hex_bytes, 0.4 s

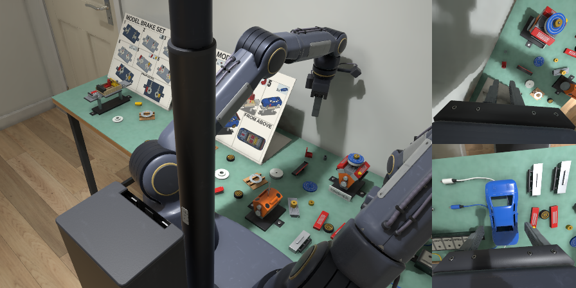R 407 728 569, 0 100 0, -74 0 67, 89. L 319 621 970, 0 100 0, -33 -1 -95, 23. Base. Camera 807, 0 62 79, 100 -1 0

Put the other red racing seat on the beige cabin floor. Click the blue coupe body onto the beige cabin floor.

8008008008008008003048007F9C7C800800800CB0800800800
